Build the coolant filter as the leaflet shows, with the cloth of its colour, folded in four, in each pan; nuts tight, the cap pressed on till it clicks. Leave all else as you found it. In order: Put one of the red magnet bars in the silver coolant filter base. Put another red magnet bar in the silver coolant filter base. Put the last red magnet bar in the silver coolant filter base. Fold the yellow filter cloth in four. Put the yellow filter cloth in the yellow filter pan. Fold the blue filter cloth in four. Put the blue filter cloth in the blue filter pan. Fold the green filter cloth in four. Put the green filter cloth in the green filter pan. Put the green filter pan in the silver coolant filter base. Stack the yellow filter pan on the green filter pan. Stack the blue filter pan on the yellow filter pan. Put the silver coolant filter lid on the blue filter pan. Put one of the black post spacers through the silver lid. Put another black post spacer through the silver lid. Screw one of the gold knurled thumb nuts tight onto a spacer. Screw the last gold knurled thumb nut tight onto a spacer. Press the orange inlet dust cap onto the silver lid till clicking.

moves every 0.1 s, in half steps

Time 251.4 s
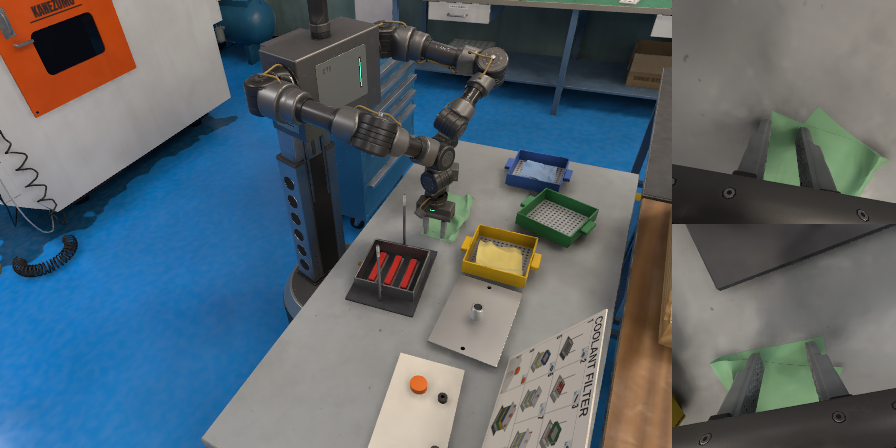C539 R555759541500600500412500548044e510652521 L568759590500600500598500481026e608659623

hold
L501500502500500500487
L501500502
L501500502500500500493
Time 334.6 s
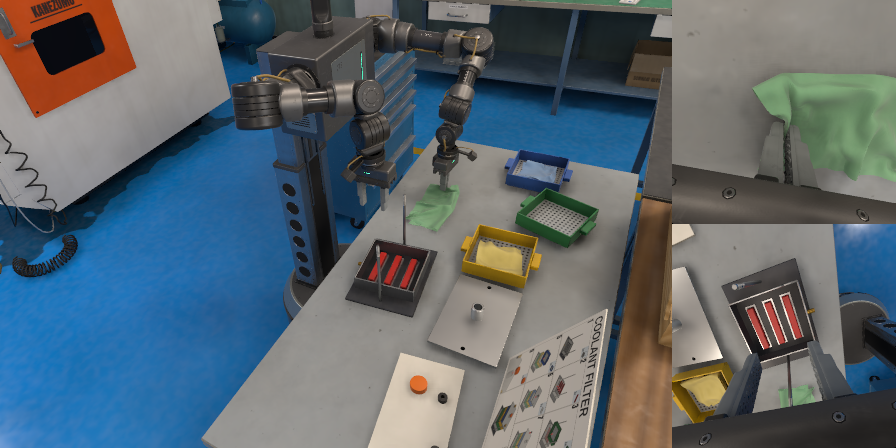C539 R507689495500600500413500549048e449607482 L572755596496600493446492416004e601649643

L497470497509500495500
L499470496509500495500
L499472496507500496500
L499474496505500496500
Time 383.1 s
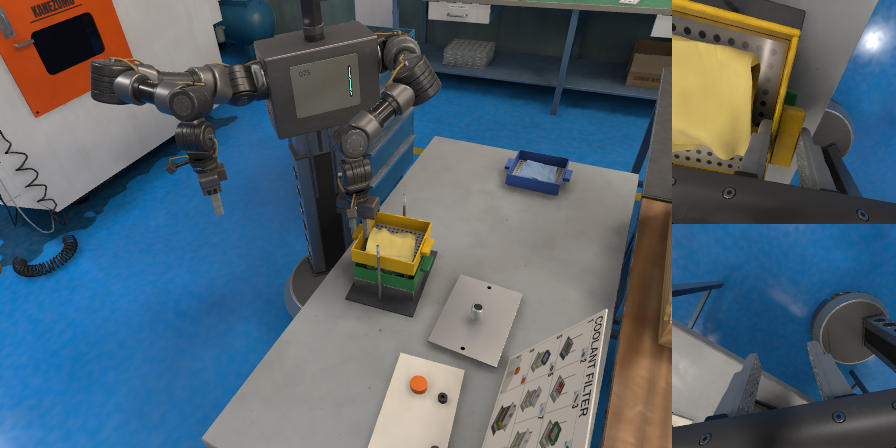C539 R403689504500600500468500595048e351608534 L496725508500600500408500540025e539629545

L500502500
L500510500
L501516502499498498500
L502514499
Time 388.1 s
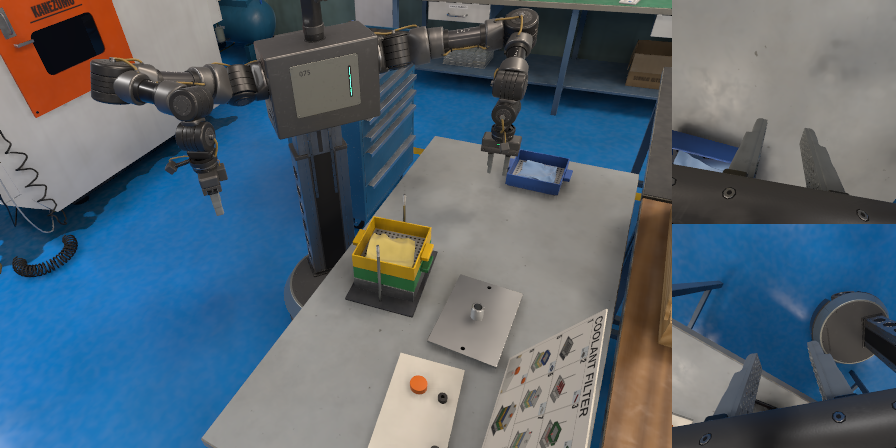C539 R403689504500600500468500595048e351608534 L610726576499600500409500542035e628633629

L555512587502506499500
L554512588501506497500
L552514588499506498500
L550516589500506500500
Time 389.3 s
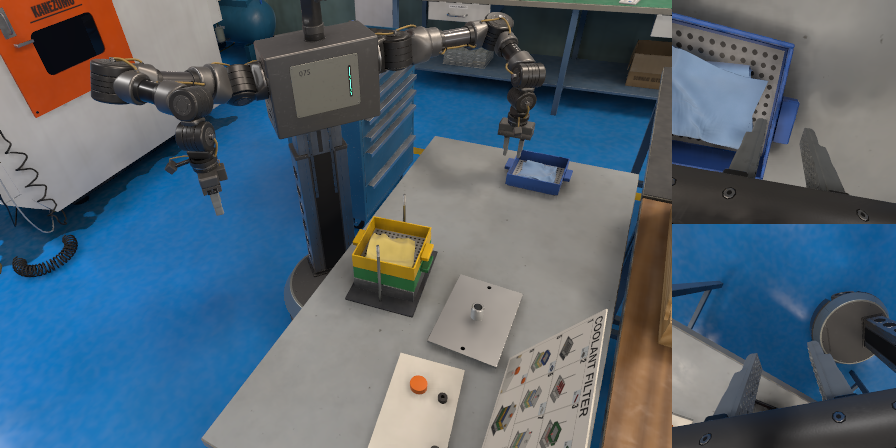C539 R403689505500600500468500595048e351608534 L635741619500600500413499549035e623648673

L504544507
L501540502
L500534500
L499528498
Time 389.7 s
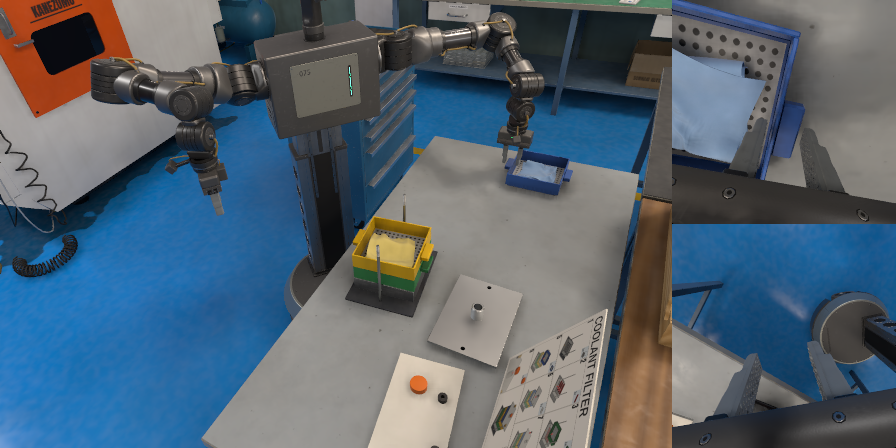C539 R403689504500600500468500595048e351608534 L636750620500600500413500549035e624648670

L499518498
hold
hold
hold
hold
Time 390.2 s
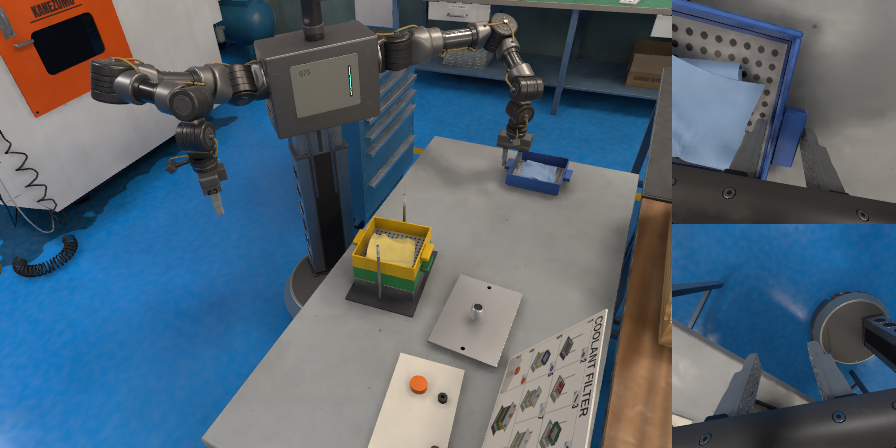C539 R403689505500600500468500595048e351608534 L636752620500600500413500549035e624648669

L500500500500500500464
hold
hold
hold
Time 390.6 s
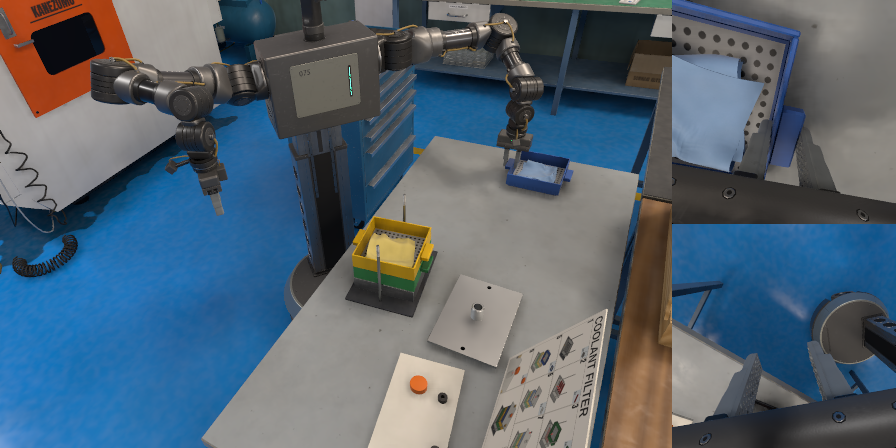C539 R403689505500600500468500595048e351608534 L636752620500600500413500549025e624648669

hold
hold
L501484497
L503468495
L505454488
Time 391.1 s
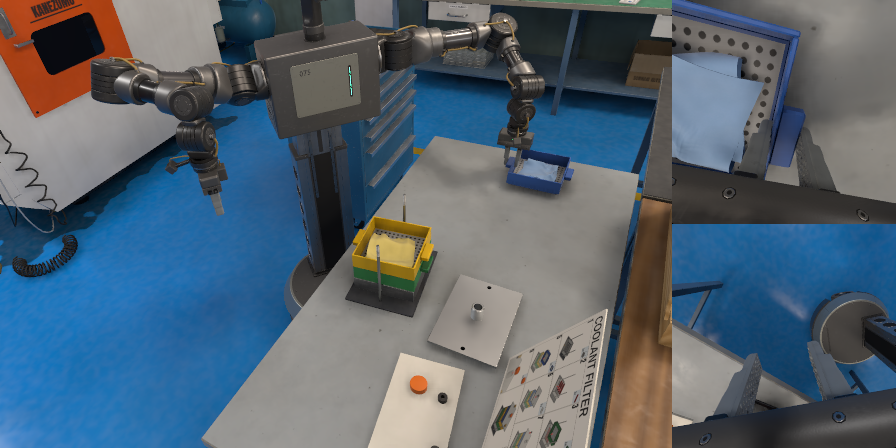C539 R403689505500600500468500595048e351608534 L636750620499600501413499549025e624648669

L503446484
L498446469
L492452454
L482462438499502498500
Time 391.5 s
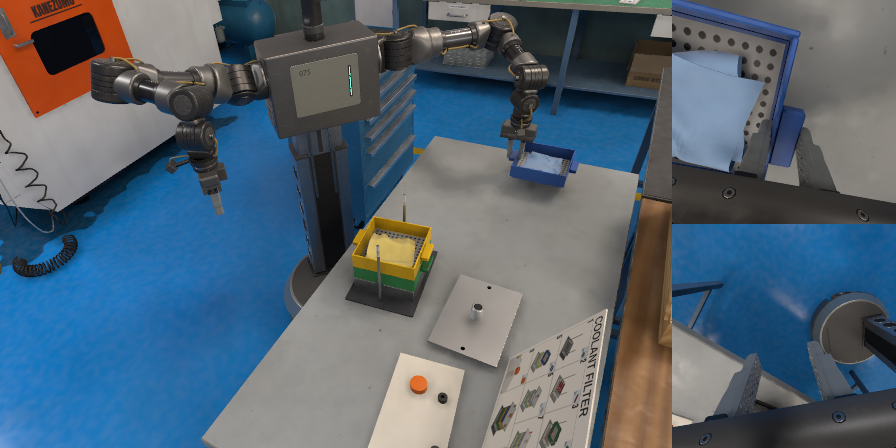C539 R403689505500600500468500595048e351608534 L636739614499600501413499549025e624647668

L474468426
L465474419
L458478417
L455480418
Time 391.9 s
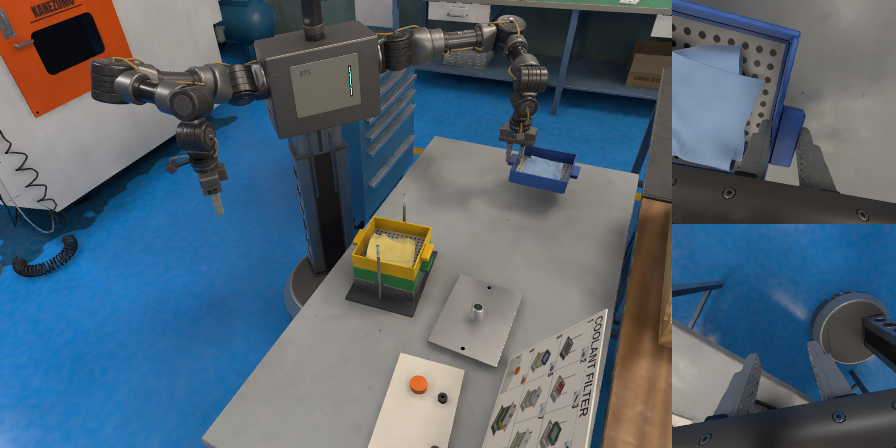C539 R403689504500600500468500595048e351608534 L630734600499600501413499549025e628645654

L453482419
L451484419e504482421
L450486422
L447482420497500497500
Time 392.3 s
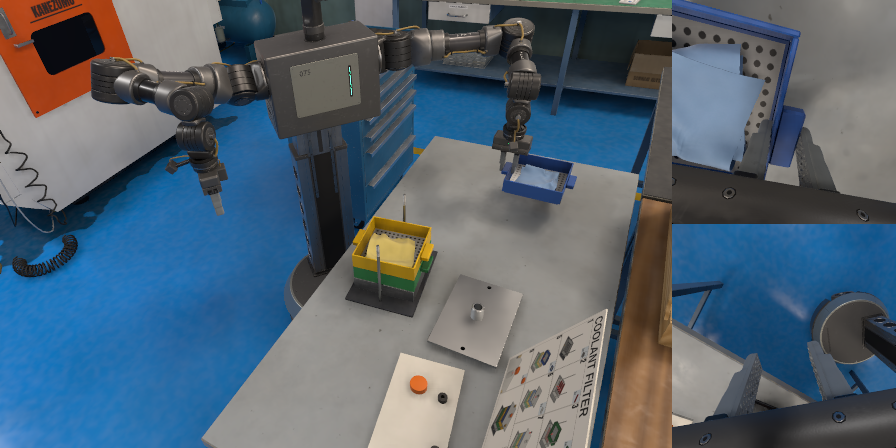C539 R403689504500600500468500595048e351608534 L619731581499600501413499549025e629642636

L444482424e491476413
L443480426e487474414
L441478427e483468413
L437474434e477466417
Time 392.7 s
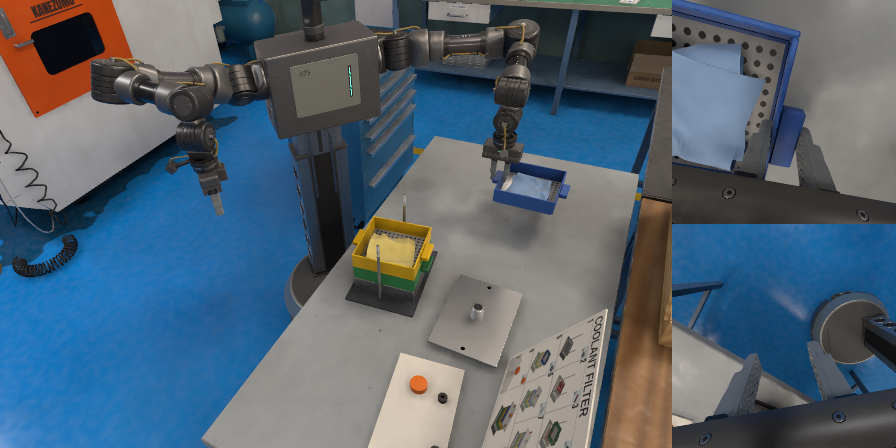C539 R403690505500600500468500595048e351608534 L609728567500600501413500549025e627637618

L435468441e476466426
L432466451497500499500e475466435
L426464459497498499500e468456435
L424462468e468458441
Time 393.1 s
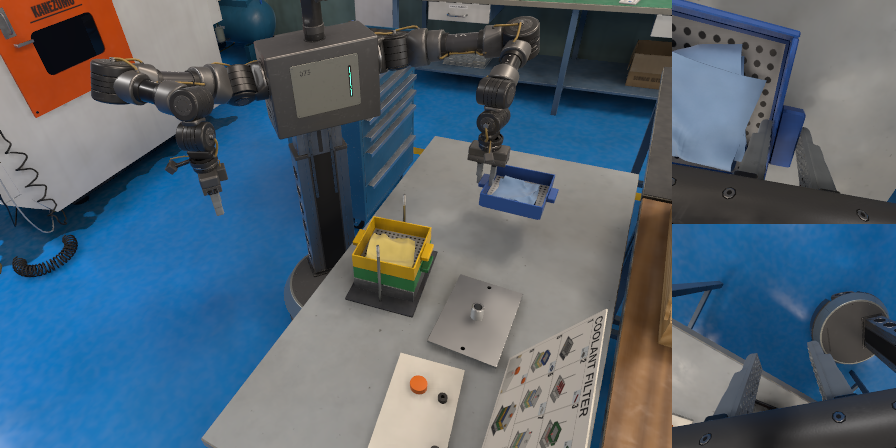C539 R403689504500600500468500595048e351608534 L593721554500600500413500548025e621629603

L424460472499496498500e467466443
L422460475e466468446
L421462475497496499500e457454445
L421462475498496501500e454452448
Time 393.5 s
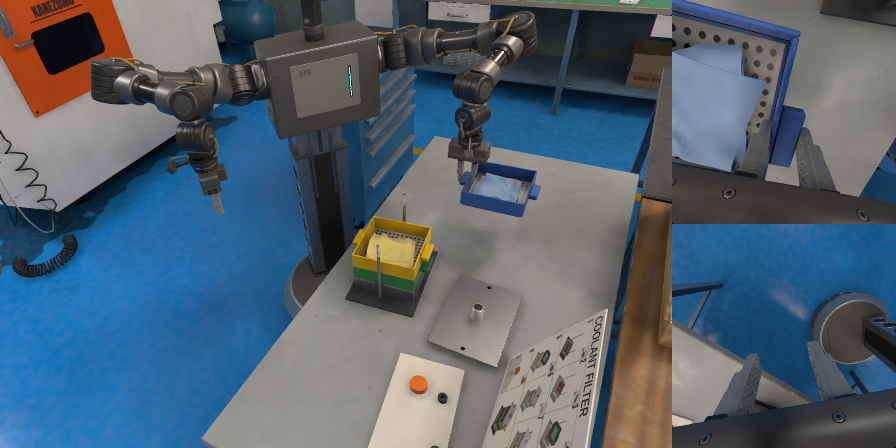C539 R403689504500600500468500595048e351608534 L577713549500600500411500546025e614622591

L421460475500496500500e452456448
L422462473499496498500e449468447
L424464468e447472446
L430466464497498499500e444472451
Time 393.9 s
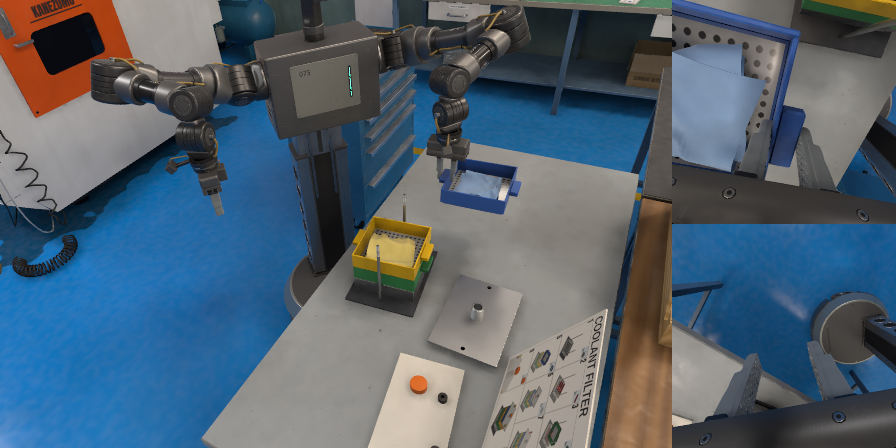C539 R403689504500600500468500595048e351608534 L560706543500600500410500543025e603614580

L433466463
L437466460499498498500
L438466459499498498500
L438466459497498499500e435462466
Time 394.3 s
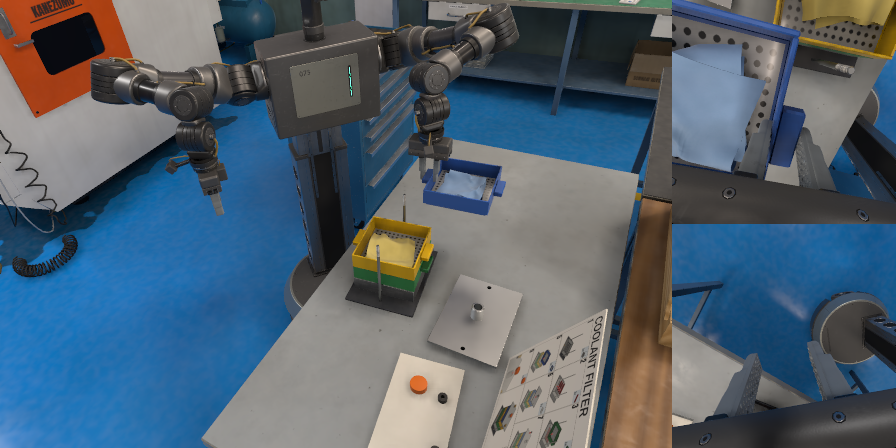C539 R403689504500600500468500595048e351608534 L547699534500600500409500542025e592610571

L440466456497498499500e429456470
L440468456e429466470
L437470455499498498500e433480469
L435476456e431488468
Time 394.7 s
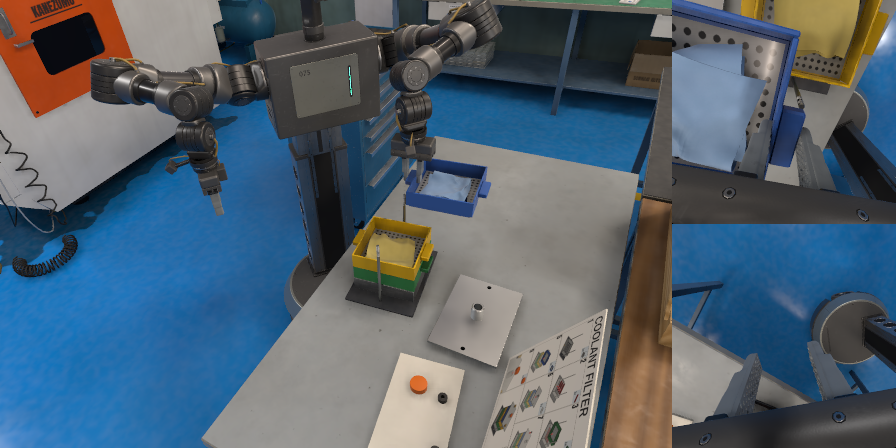C539 R403689505500600500468500595048e351608534 L534693525500600500408500540025e578603564

L436480458e431492470
L440488463497498499500e436496472
L441494468e440500475
L443498472e440504477
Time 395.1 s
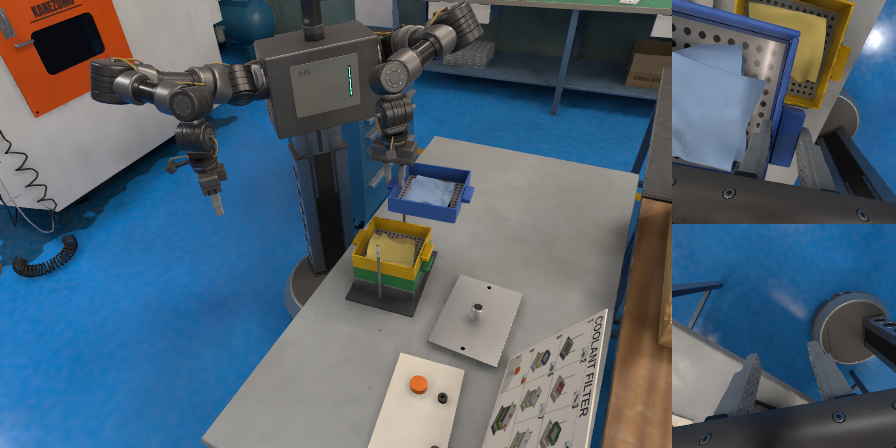C539 R403689504500600500468500595048e351608534 L521690517500600500408500539025e564603558

L444500476e441506479
L443502479e441504481
L441502481e440504484
L442504483e438506484
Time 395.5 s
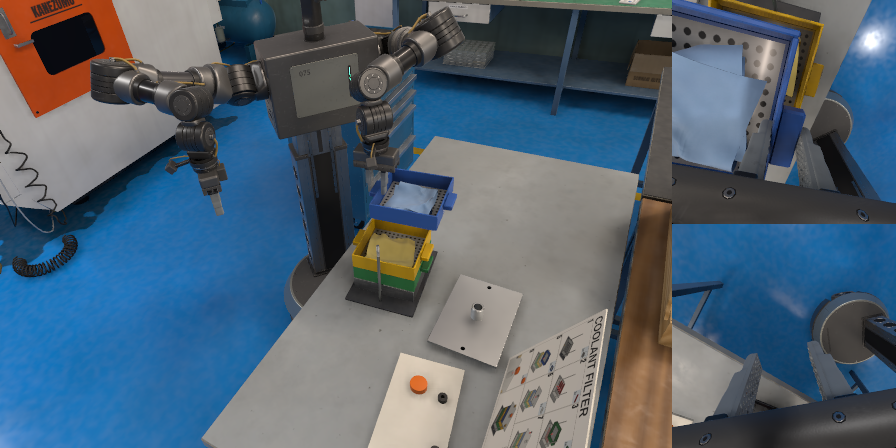C539 R403689504500600500468500595048e351608534 L509691512500600500408500539025e552604554

L444504482e439510486
L447512486e443514487
L454520488e450518487
L472536492e470526486
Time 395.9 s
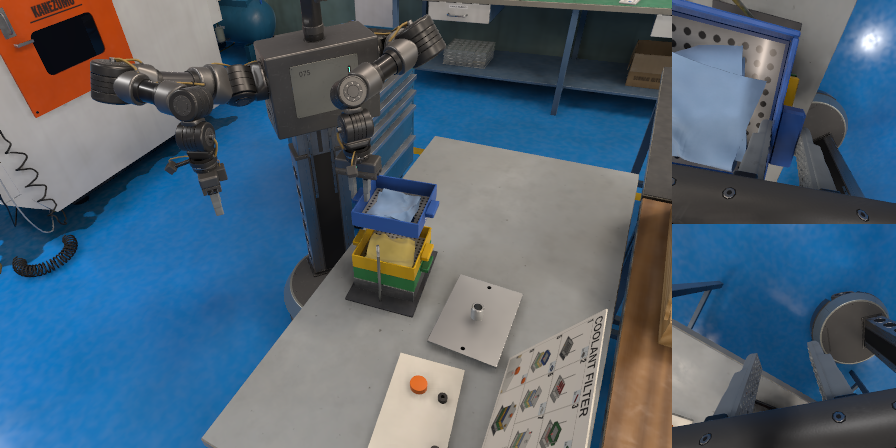C539 R403689504500600500468500595048e351608534 L497694509500600500408500539025e541607551

L493548498e489530487
L503556501e498534488
L504552501
L501548502
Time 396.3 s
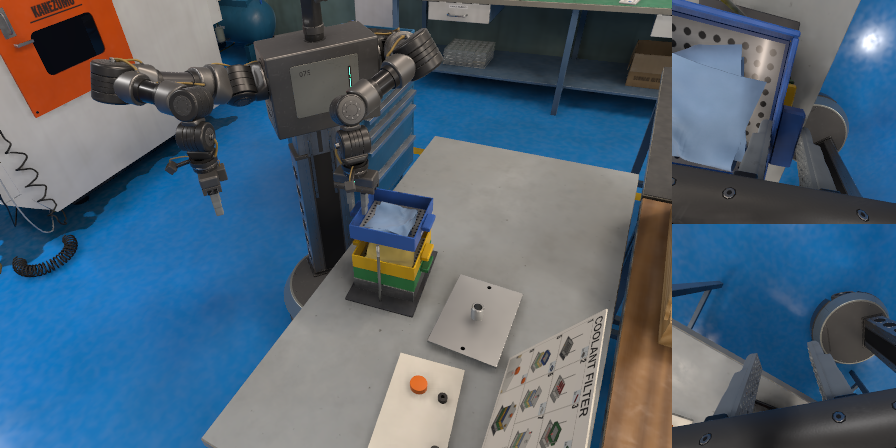C539 R403690504500600500468500595048e351608534 L497705508500600500408500539025e540615548

L500542500
L500536500
L500526500
L501514502
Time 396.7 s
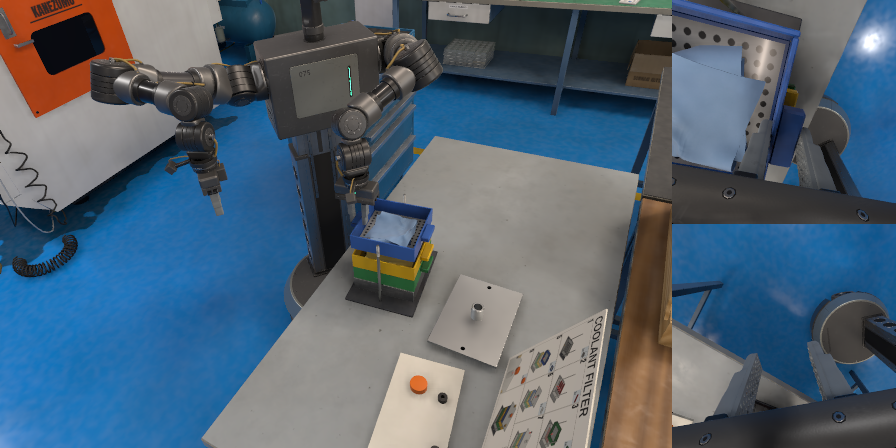C539 R403689504500600500468500595048e351608534 L496713508500600500408500539025e540620546

hold
hold
hold
L500504500
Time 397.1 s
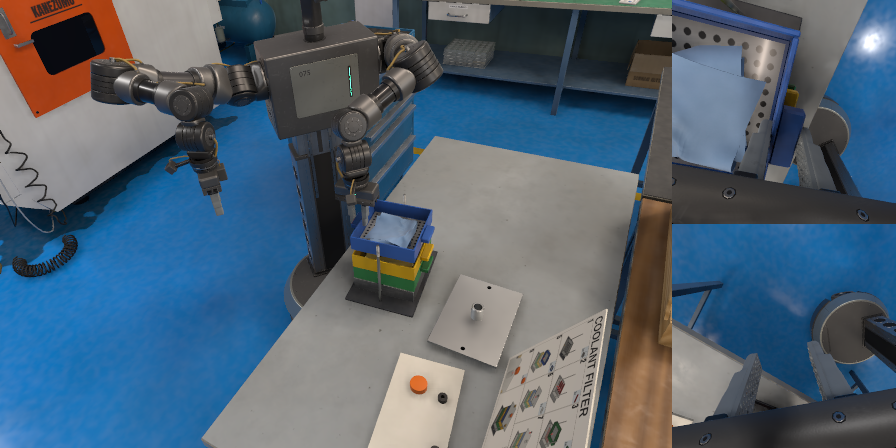C539 R403689504500600500468500595048e351608534 L496714508500600500408500539025e540621546

L500514500
L500516500
L501512502
L501508502
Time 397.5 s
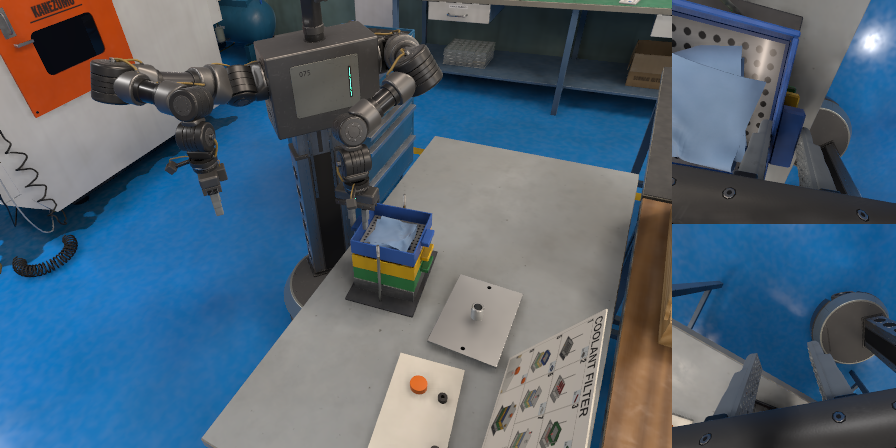C539 R403689504500600500468500595048e351608534 L496717508500600500408500539025e540623546

L501506502
L500506500
L500508500
hold
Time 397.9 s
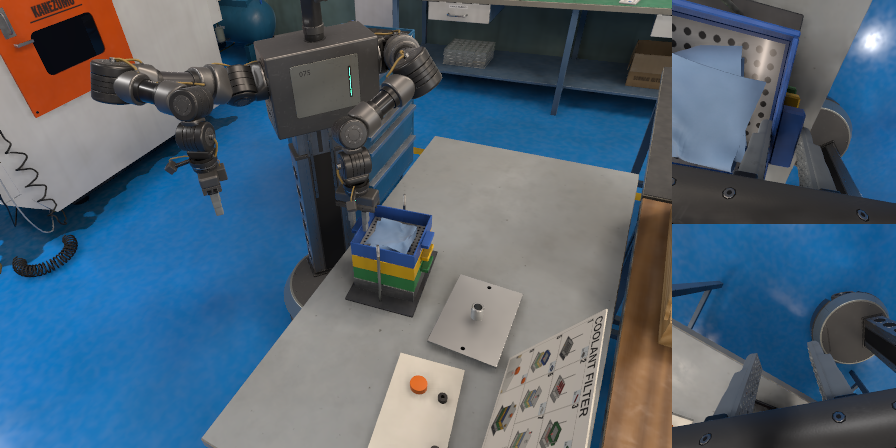C539 R403689504500600500468500595048e351608534 L496719508500600500408500539025e539624545

L500502500499500498500
hold
hold
L503504501500500500510
hold
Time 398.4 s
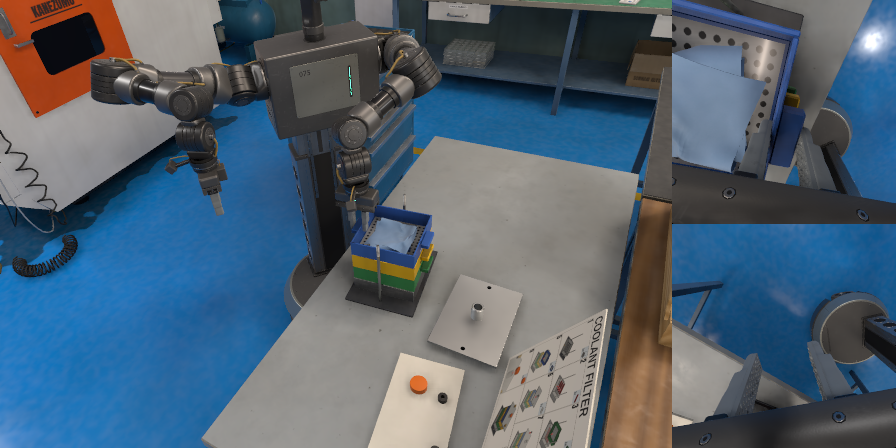C539 R403689505500600500468500595048e351608534 L496719508500600500408500539031e539624545

L500502500
hold
hold
hold
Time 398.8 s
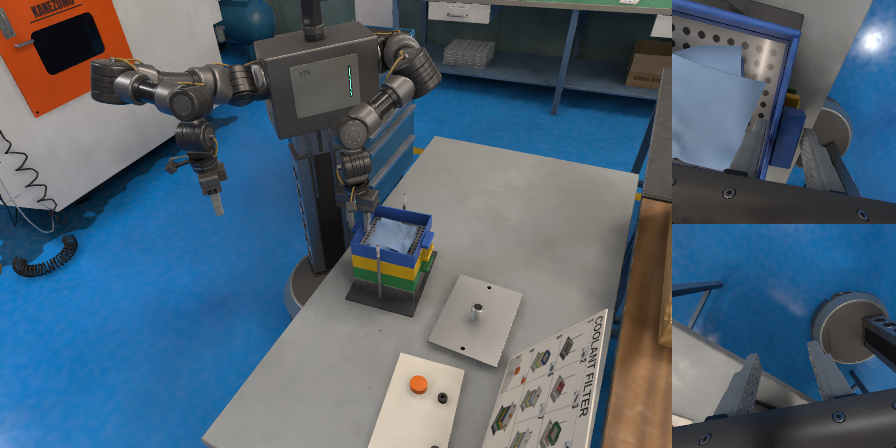C539 R403689504500600500468500595048e351608534 L496719508500600500408500539035e539625545

L503482501
L503462501
L500444500
L503436501
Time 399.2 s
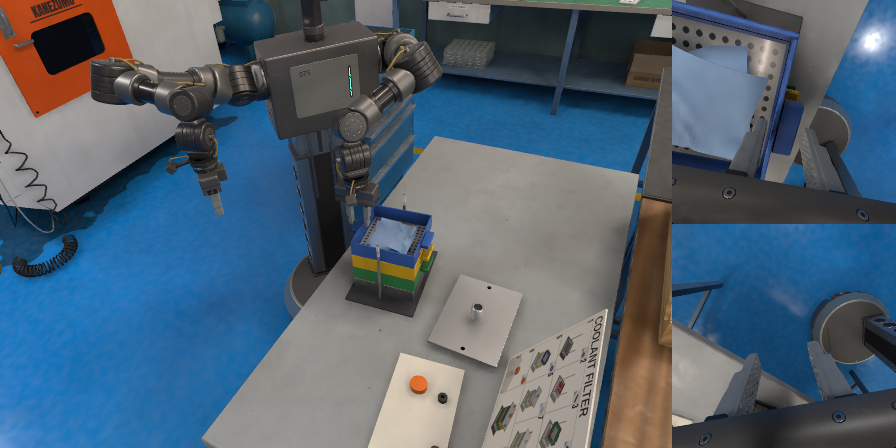C539 R403689504500600500468500595048e351608534 L496714508500600500408500539035e540620546

L519430507
L540432512
L565440519
L584456525
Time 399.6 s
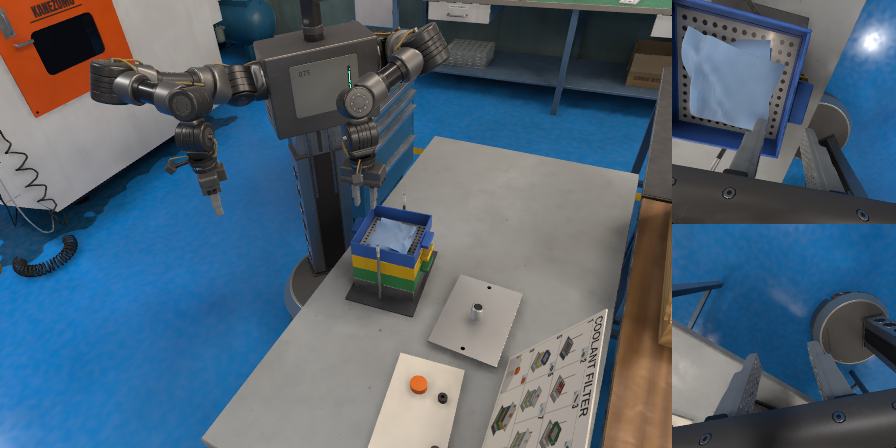C539 R402690504500600500468500595048e351608534 L504699511500600500408500539035e548610550

L594472531
L598482536
L599488540
L597492540
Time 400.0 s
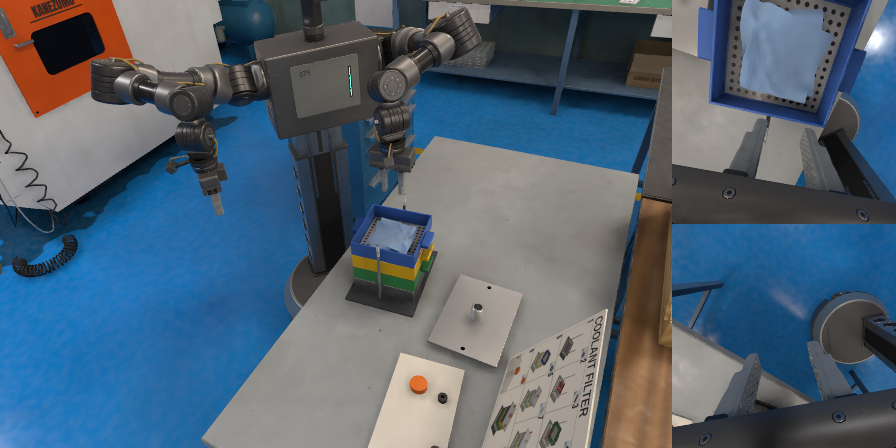C539 R403689504500600500468500595048e351608534 L523694518500600499408500539035e567606558

L597496540
L599496540
L601496541502498499500
L601496541500494500500
